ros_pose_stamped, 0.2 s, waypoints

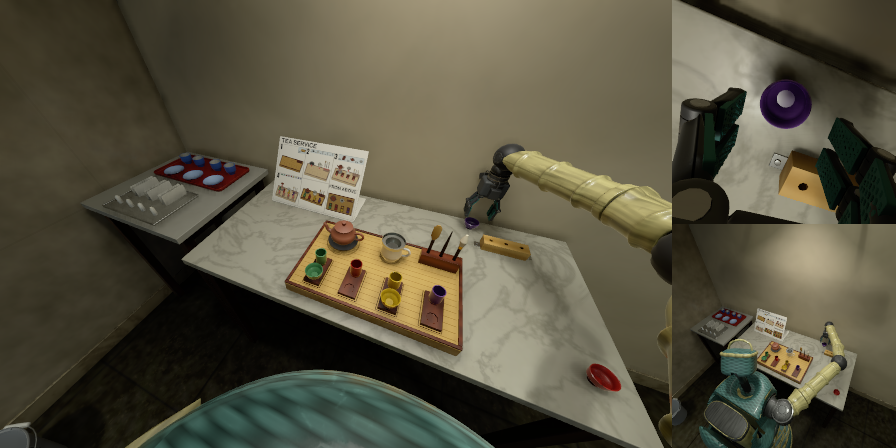R 982 -233 91, -2 1 -100, 8 -100 -1, 74. Base. Camera 128 31 654, 69 28 -67, 38 -93 0
pose: {position: {x: 0.9823, y: -0.2333, z: 0.0906}, orientation: {x: -0.999, y: -0.042, z: 0.008, w: 0.004}}
gripper: {position: 0.0742}
base: {forward: 0.0000, left: 0.0000, turn_left: 0.000}

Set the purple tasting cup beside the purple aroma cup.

pose: {position: {x: 0.9911, y: -0.2308, z: 0.0793}, orientation: {x: -0.999, y: -0.040, z: -0.002, w: -0.001}}
